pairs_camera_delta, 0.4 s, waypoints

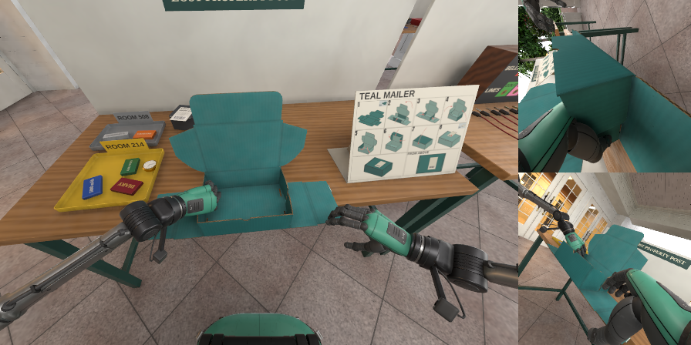R 211 157 466, -55 28 79, -60 -79 -14, 70, tips 15 4 125, 21 89 125, 4 89 125, -12 89 121, -27 90 109. L -165 72 568, -17 -20 97, -99 0 -17, 0, tips 13 -38 122, 22 -51 126, 5 -51 121, -13 -48 121, -28 -50 109. Base. Head 0 39. Camera 1279, 0 -68 -73

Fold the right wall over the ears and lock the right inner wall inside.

R: position x=+13 y=+19 z=+27 rotation rx=+7.9 ry=-0.4 rz=+9.3 grip=-10 thumb thumb_x=+0 thumb_y=+4 thumb_z=+0 index index_x=+0 index_y=-5 index_z=+0 middle middle_x=+0 middle_y=-5 middle_z=+0 ring ring_x=+0 ring_y=-4 ring_z=+0 little little_x=+0 little_y=-4 little_z=+0 | L: position x=-2 y=+6 z=+6 rotation rx=+0.4 ry=-0.5 rz=+0.6 thumb thumb_x=+7 thumb_y=-35 thumb_z=-20 index index_x=-5 index_y=+28 index_z=-15 middle middle_x=+0 middle_y=+0 middle_z=+0 ring ring_x=+1 ring_y=+5 ring_z=-3 little little_x=+0 little_y=-1 little_z=+0 | base forward=+0 left=+0 turn_left=+0.0
